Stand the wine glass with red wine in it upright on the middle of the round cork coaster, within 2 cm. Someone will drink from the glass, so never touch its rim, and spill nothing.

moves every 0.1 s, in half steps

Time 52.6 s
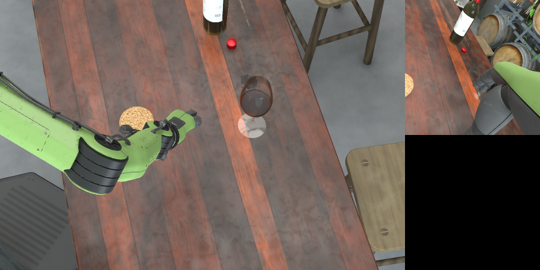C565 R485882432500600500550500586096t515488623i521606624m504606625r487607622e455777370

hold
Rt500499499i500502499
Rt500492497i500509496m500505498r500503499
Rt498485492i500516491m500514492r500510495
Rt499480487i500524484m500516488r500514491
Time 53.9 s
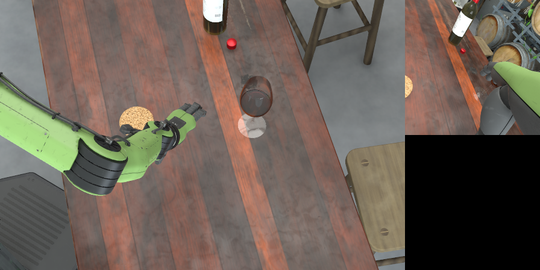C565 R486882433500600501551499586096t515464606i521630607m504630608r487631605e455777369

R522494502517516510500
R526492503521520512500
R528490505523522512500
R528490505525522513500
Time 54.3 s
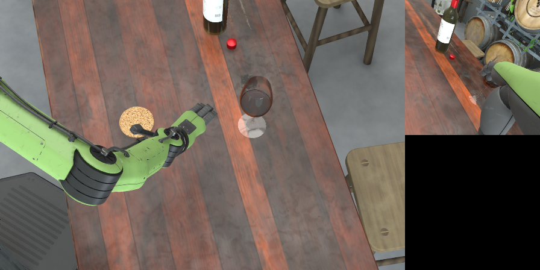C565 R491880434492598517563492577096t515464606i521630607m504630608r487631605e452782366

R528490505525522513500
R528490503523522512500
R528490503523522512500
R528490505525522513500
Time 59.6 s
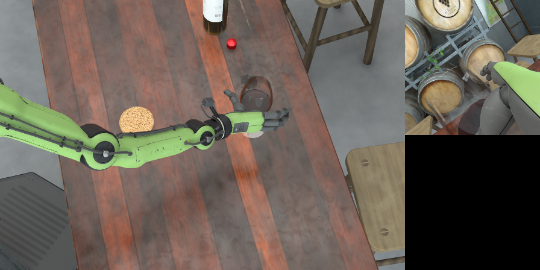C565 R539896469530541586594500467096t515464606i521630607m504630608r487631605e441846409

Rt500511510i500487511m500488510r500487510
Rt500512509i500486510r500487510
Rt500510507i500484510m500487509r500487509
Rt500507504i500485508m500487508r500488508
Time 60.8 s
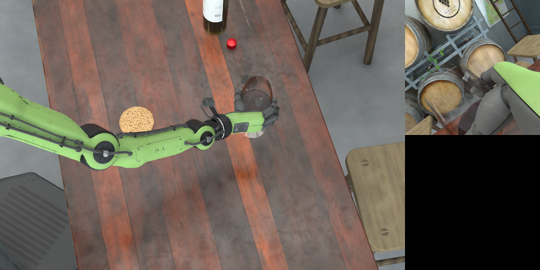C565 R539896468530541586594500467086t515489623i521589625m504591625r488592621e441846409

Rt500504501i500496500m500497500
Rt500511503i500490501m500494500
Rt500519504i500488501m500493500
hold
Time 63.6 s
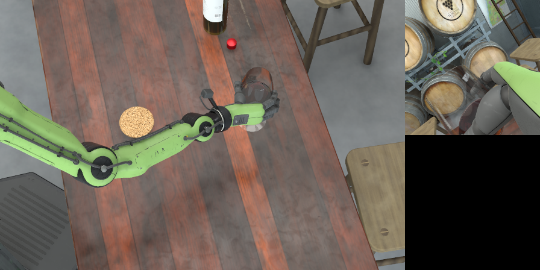C565 R537884469528541587595500469085t514490624i520589625m503591625r487587622e441844397

R448492500500486500500
R432490501500480500500
R417490501500474500500
R409492500500470500500
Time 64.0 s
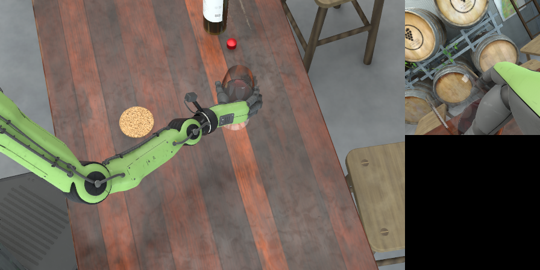C565 R523883469516541590598500483085t514490624i521589625m503591625r487587622e438843385

R407492502500468500500
R407494502500466500500
R407496502500466500500t500521504m501488499
R405498502500468500500
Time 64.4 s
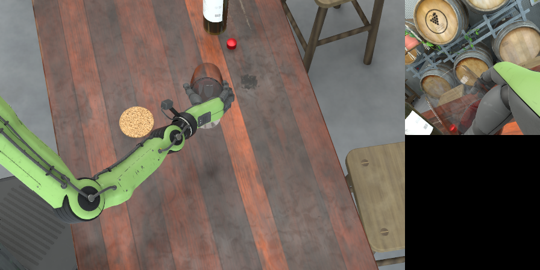C565 R502882470494541591600500506085t514490624i521589625m503591625r487587622e436838373

R405500502500470500500
R407502502500472500500
R407502500500474500500
R407506500500478500500
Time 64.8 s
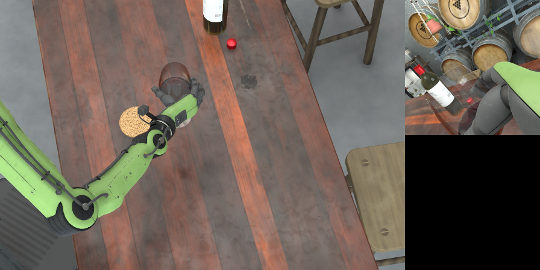C565 R482883470476541588596500527085t514490624i521589625m504591625r487587622e433835366

R407510500500482500500
R413514501500486500500
R422516500t501520504
R438518499
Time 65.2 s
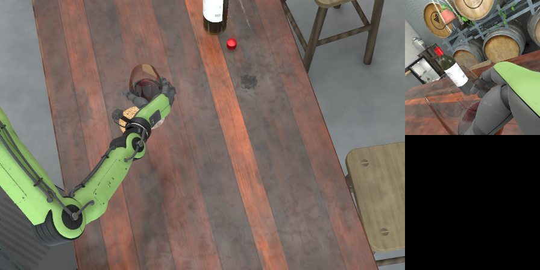C565 R463886471467541585593500536085t514490624i521589625m504591625r487587622e426838362

R454520499
R470516499500502500500
R482510500
R492504499
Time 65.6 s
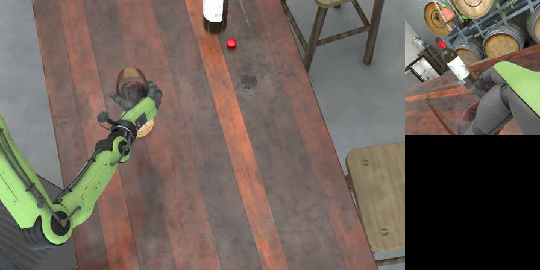C565 R455890471468541585594500535085t514490624i521589625m504591625r487587622e419842361

hold
hold
hold
hold
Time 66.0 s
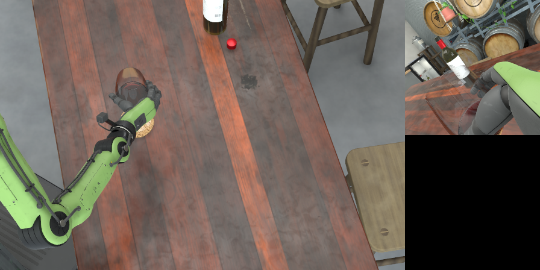C565 R455890470468541585594500535085t514490624i521589625m504591625r487587622e419842361

R500504500500502500500
R500508502502504502500
R498512502502504500500
R498514500500504500500
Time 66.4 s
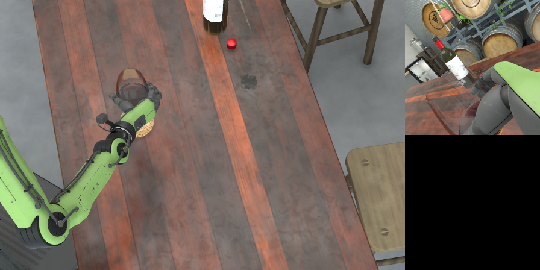C565 R455892471470540586594500533085t514490624i521589625m504591625r487587622e417844362

R500512500500504500500
R500510500
R500508500500502500500
hold
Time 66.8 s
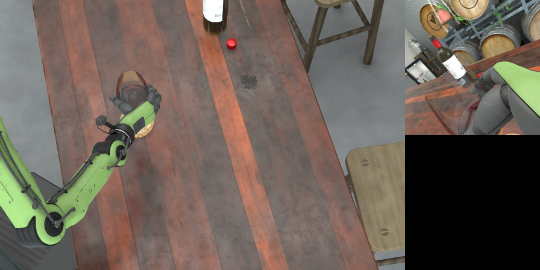C565 R455894471471540587595500531085t515490624i521589625m504591625r487587622e415846363

R500502500
hold
hold
R500502500t499510502i500492500m500494499r500498500
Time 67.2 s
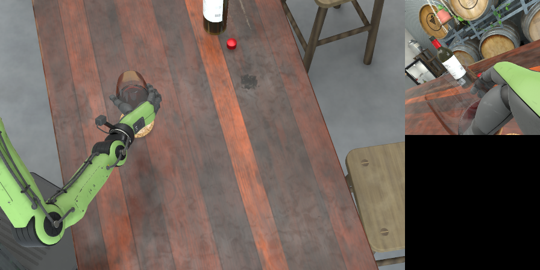C565 R455895471472540587595500531085t515490624i521589625m504591625r488587622e415846363

Rt499500500i499500500m499500500r499500500
Rt500498499i500502500m500502500r500502500
Rt500497498i500503500m500503500r500504500
Rt500497498i500504500m500504500r501505500
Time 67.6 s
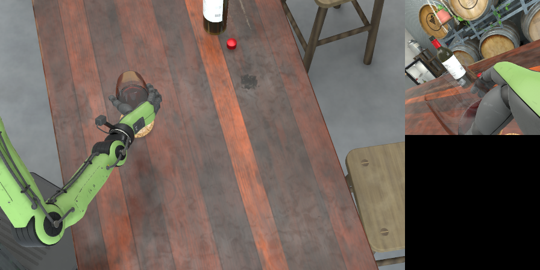C565 R455895471472540587595500531089t515488623i521591625m504593625r487588622e414846363

Rt500493496i500510500m500512500r500512500
Rt500487493i500524493m500522494r500525495
Rt499481488i500525489m500525489r500532488
Rt498483488i500528483m500522487r500528484
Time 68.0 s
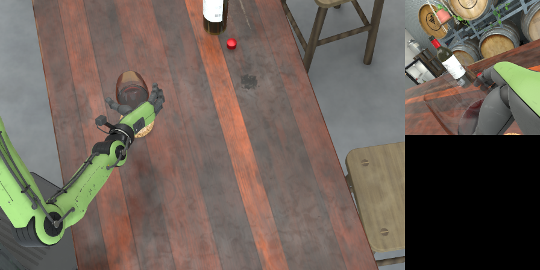C565 R455895471472540587595500531096t515474616i521612620m504614620r487613617e415846363

Rt500490491i500518487m500513491
Rt501496495m500510492r500508493
Rr500504497
hold
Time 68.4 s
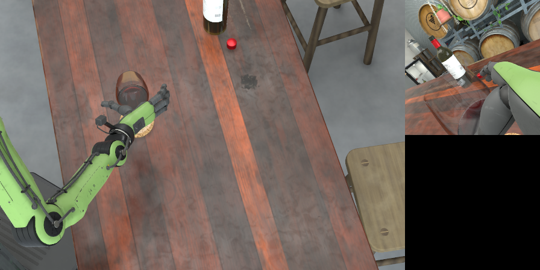C565 R455895471472540587595500531096t515464607i521630607m504628610r487629605e415846363

hold
R502502496
R505504488502498502500
R511508471503496506500
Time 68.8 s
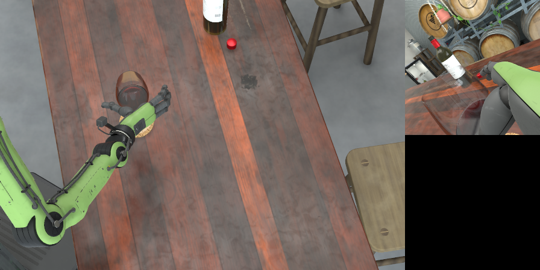C565 R456895470471540587595501531096t516464606i521630607m504631608r487631604e415846362

R521512450507492511500
R529514431510490517500
R535516415514492524500
R534516411513496528500
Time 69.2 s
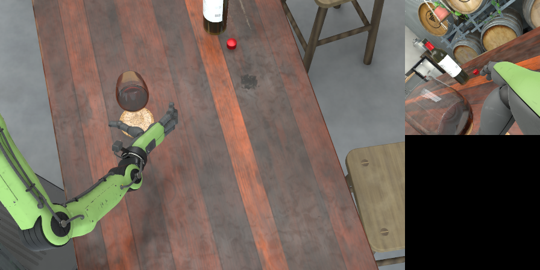C565 R461898455462529588592510537096t516464606i521630607m504631608r487631604e421839359

R529516417511500527500
R521512436510502521500
R510508461506502515500
R504504482
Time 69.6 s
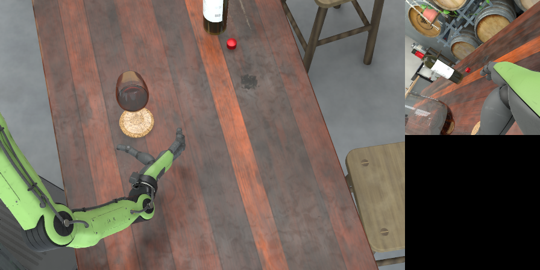C565 R466900441458516589590522538096t516464606i521630607m504631608r487631604e422838359

R501502494
hold
R500500500
hold
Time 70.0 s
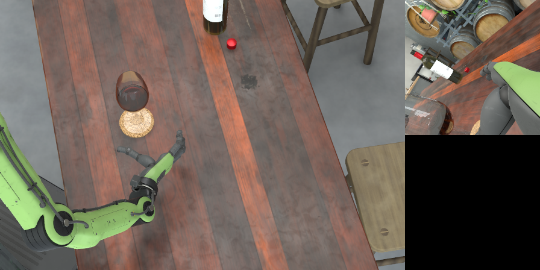C565 R466900440458516589590523538096t516464606i521630607m504631608r487631604e422838359

hold
hold
hold
hold
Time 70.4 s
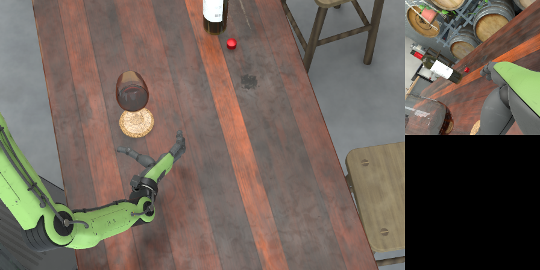C565 R466900440458516589590523538096t516464606i521630607m504631608r487631604e422838359

done
